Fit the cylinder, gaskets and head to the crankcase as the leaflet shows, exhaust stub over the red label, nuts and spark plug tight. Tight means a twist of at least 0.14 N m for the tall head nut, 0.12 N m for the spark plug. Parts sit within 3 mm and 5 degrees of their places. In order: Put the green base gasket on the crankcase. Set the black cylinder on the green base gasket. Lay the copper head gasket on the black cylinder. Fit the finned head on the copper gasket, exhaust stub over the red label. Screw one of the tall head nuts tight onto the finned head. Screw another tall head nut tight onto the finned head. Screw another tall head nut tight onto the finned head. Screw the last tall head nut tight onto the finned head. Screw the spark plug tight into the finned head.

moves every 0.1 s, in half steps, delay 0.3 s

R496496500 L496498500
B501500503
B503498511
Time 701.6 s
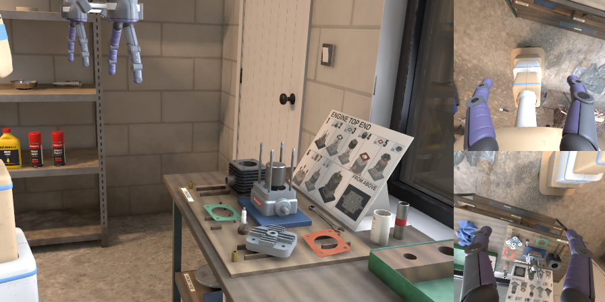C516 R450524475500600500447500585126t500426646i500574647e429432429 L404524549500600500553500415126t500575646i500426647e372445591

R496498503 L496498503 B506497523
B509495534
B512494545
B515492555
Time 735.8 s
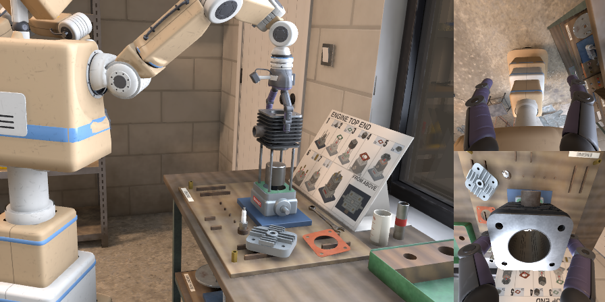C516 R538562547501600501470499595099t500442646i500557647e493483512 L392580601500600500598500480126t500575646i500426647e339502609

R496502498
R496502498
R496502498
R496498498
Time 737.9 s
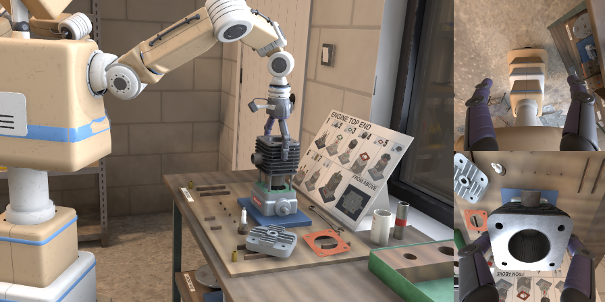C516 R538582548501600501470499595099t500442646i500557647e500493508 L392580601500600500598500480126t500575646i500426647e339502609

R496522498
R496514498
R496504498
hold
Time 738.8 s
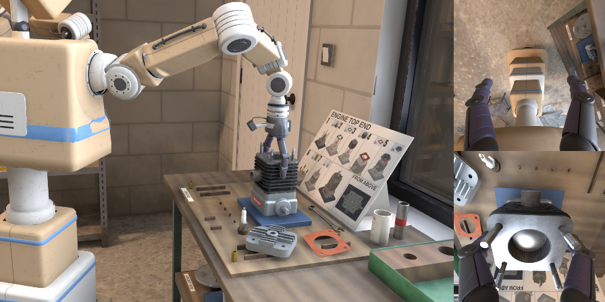C516 R538594548501600501470499595099t500442646i500557647e504501508 L392580601500600500598500480126t500575646i500426647e339502609

hold
hold
R496490498
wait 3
R496496498t500526500i500461497
Rt500507501i500489501
Rt500499500i500501500
Rt500497500i500503500
Rt500494500i500505500
Rt500490500i500510500
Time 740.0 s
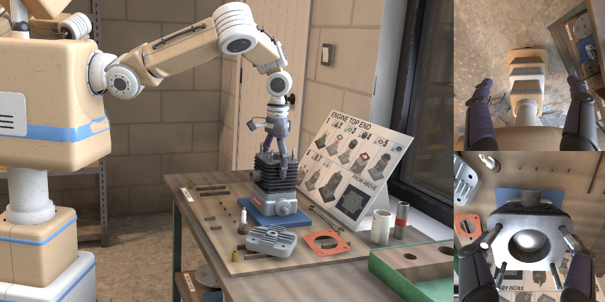C516 R538594547501600501470499595101t500441646i500559647e504501508 L392580601500600500598500480126t500575646i500426647e339502609

Rt500492500i500507500
Rt500497500i500503500
Rt500501500
hold
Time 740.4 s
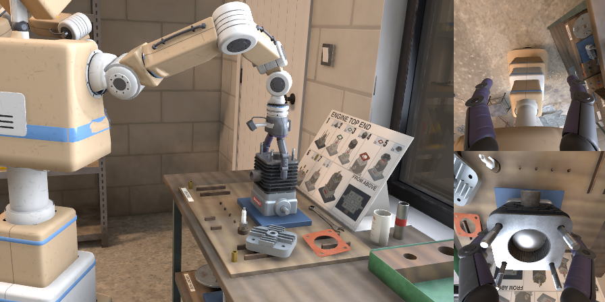C516 R538594548501600501470499595121t500430646i500568647e504501508 L392580601500600500598500480126t500575646i500426647e340502609

R496494498
R496484498
R497468496
R497446496
R498426499
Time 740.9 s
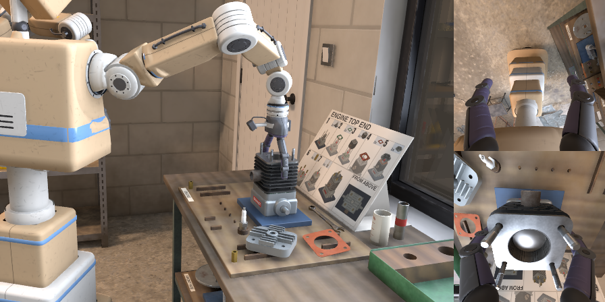C516 R538593548501600501470499595120t500431646i500568647e504500508 L392580601500600500598500480126t500575646i500426647e340502609

R496414498
R496412498
R496420500
R496436500
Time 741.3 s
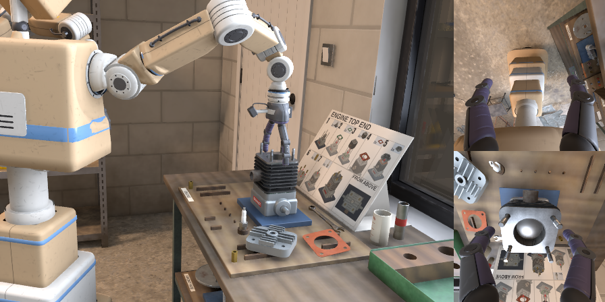C516 R538582547502600502470499595120t500431646i500568647e501495508 L392580601500600500598500480126t500575646i500426647e340502609

R498464499
hold
hold
hold
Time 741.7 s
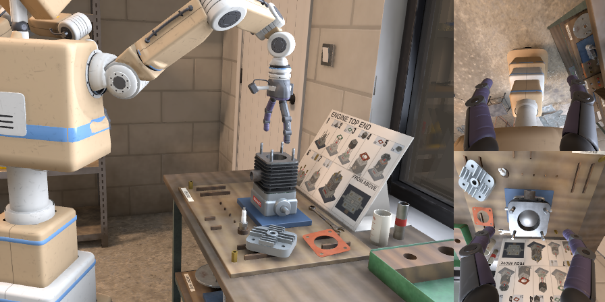C516 R538568548502600502470499595120t500431646i500568647e496487509 L392580601500600500598500480126t500575646i500426647e340502609

hold
R498496492t500501500i500499500
R511498472t500512500i500488500
R527502446500498500500
R541510422501486498500t500510500i500489500
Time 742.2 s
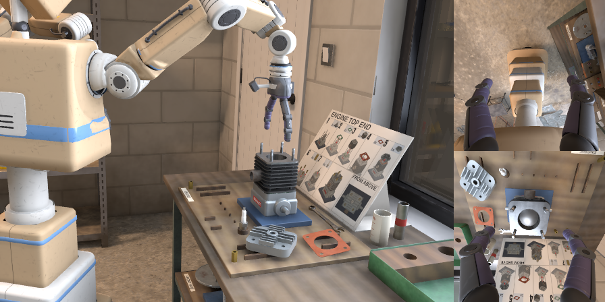C516 R538567548501600501470499595120t500431646i500568647e496487510 L392580601500600500598500480126t500575646i500426647e340502609

R548516408502468496500t500505500i500489500
R553528399503442495500t500504500i500488500
R553540404505422491500t500505500i500495500
R549554411504410489500t500507500i500495500
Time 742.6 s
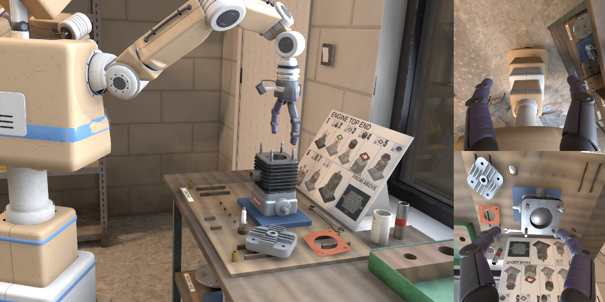C516 R545569536501600502464498593095t500444646i500555647e496488505 L392580601500600500598500480126t500575646i500426647e340502609

R547566419503408486500t500503500i500499500
R543578426503408486500t500504501i500486499
R541588434502408485500t500501500i500499500
R533596445501410482500t500503500i500501500
